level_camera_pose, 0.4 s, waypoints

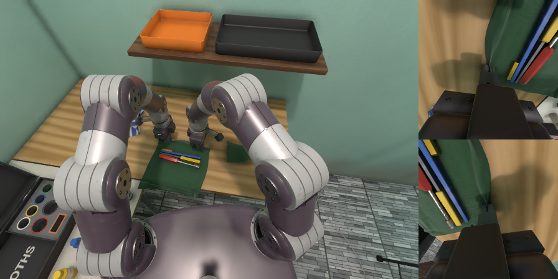R -38 682 422, 0 100 2, 29 -2 96, 2. L -185 683 456, 0 100 1, -16 1 -99, 2. Base. Head -6 56. Camera 1460, 0 83 56, 100 0 0
R490671355500600502529498596002 L454671364500600501484501401002 B500500500 E500500

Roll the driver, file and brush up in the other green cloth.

R492671363501600505523495597000 L455671371500600504484504401000 E501500
